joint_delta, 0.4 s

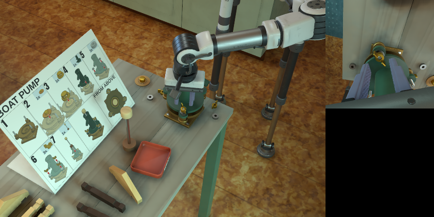R joints -28 100 96 95 74 85 -75, 722 -179 896, -12 -1 -99, 16 -99 -1, 34. Torso joints 616. Camera 1557 1 1787, -65 -19 -74, -29 96 0

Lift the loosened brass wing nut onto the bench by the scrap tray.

R502484518502517483499500
